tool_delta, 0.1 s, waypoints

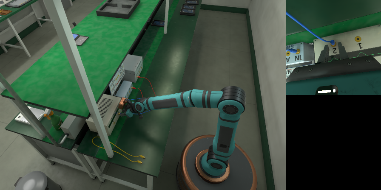R -181 1114 809, -69 69 21, -29 0 -96, 30. Camera 1177, -2 75 66, 100 3 0

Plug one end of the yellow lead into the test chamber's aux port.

R504520452477502477500
